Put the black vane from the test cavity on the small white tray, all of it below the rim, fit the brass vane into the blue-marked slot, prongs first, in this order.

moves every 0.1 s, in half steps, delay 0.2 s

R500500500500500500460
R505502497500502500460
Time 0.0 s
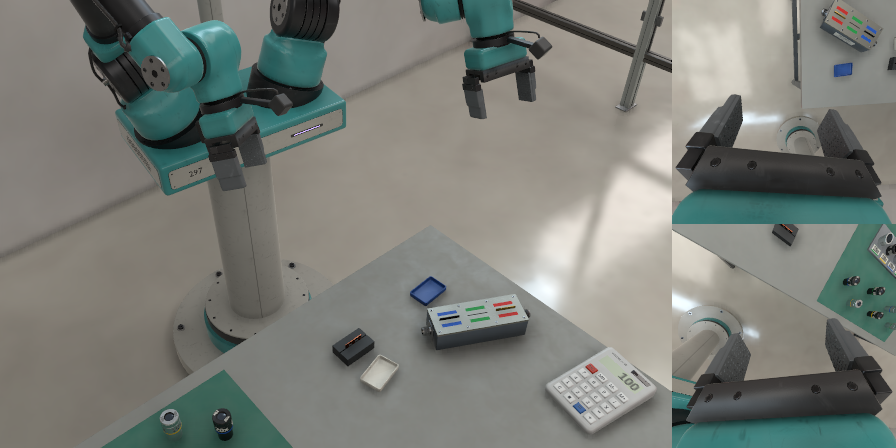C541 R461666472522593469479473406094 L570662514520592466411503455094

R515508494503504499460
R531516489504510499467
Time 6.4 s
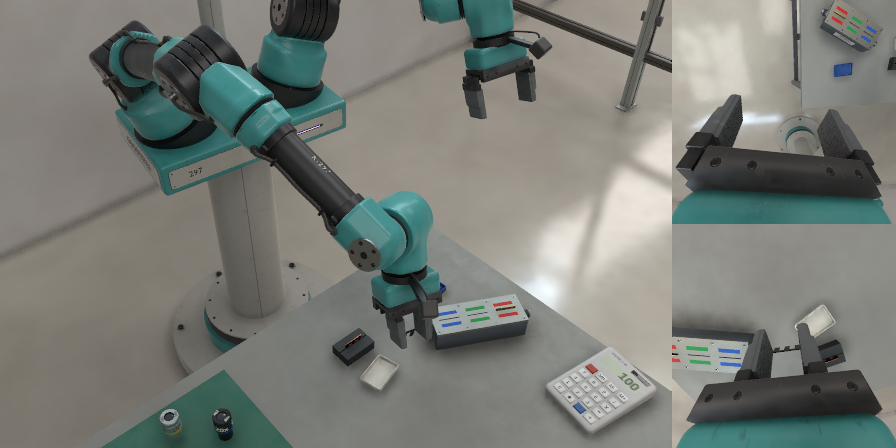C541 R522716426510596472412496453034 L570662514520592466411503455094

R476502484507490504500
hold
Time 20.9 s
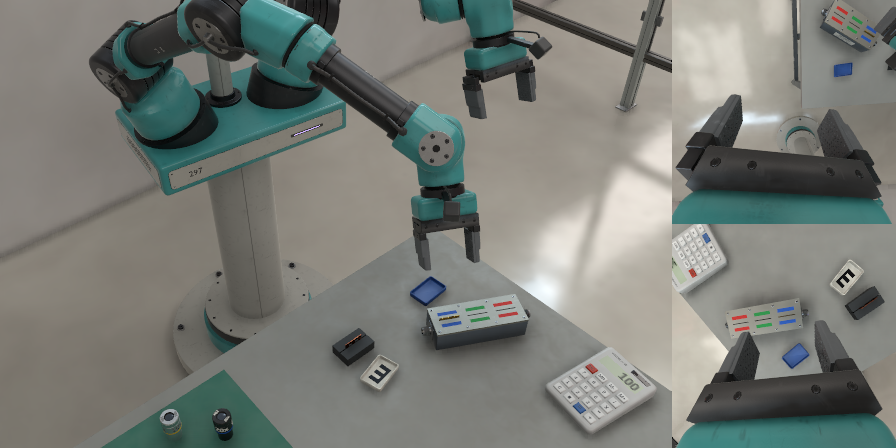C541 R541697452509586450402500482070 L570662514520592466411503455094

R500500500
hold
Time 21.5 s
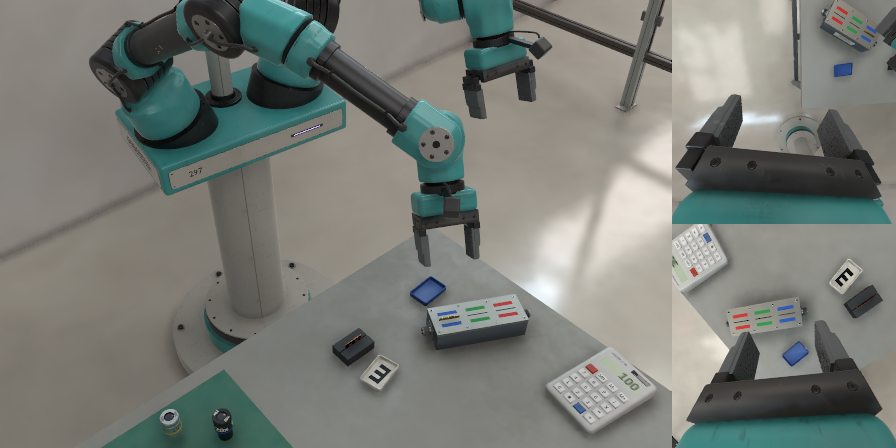C541 R542697453509586450402500482070 L570662514520592466411503455094

hold
hold
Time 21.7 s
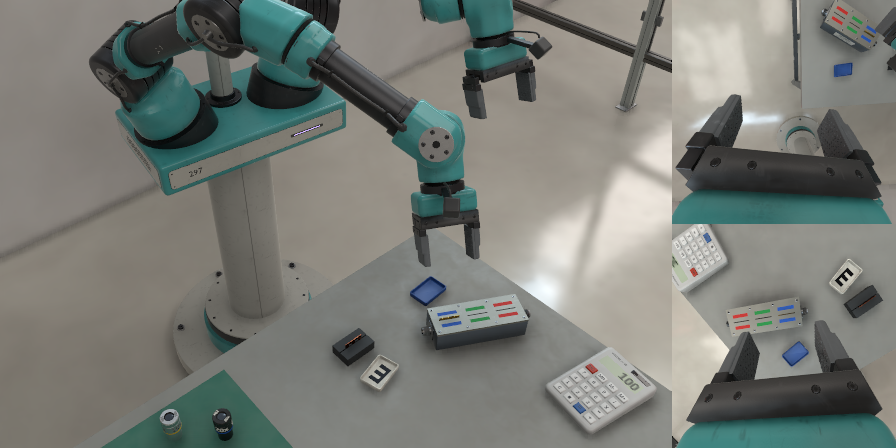C541 R542697453509586450402500482070 L570662514520592466411503455094

hold
hold
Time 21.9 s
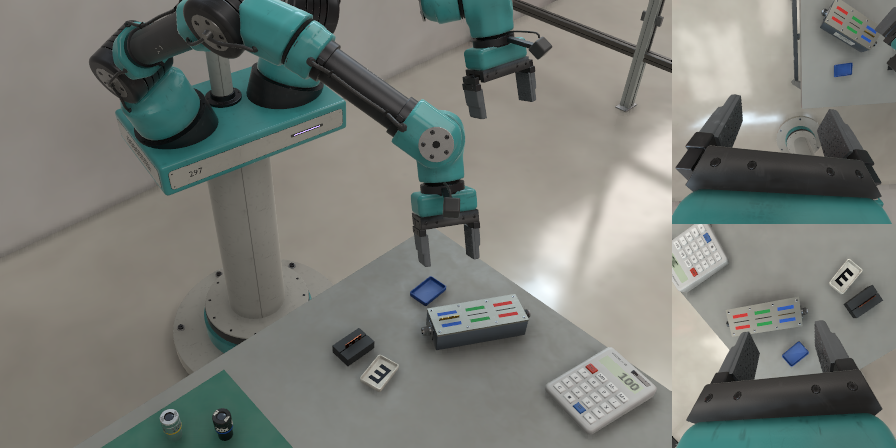C541 R542697453509586450402500482070 L570662514520592466411503455094

done
